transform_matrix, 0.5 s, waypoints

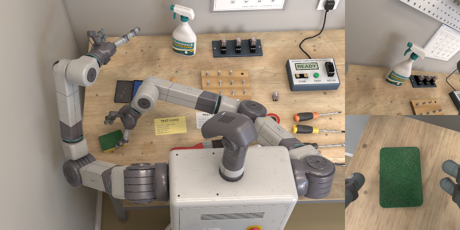R 355 389 73, -17 59 -79, 94 34 5, 91, tips 0 -54 146, 12 53 146, -12 53 147. L 584 338 386, 87 -43 -22, -31 -84 45, 126, tips 0 75 145, 12 -74 147, -12 -74 147. Camera -431 167 1553, 50 0 -87, -3 -100 -1
right matrix: -0.299 0.940 -0.166 0.355 0.734 0.338 0.589 0.389 0.609 0.054 -0.791 0.073; gripper: 0.091; thumb: 0.000 -0.054 0.146; index: 0.012 0.053 0.146; middle: -0.012 0.053 0.147
left matrix: 0.378 -0.306 0.874 0.584 0.325 -0.840 -0.435 0.338 0.867 0.448 -0.218 0.386; gripper: 0.126; thumb: 0.000 0.075 0.145; index: 0.012 -0.074 0.147; middle: -0.012 -0.074 0.147

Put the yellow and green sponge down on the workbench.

right matrix: -0.300 0.939 -0.167 0.361 0.735 0.339 0.587 0.367 0.609 0.053 -0.792 0.142; middle: -0.012 0.053 0.146
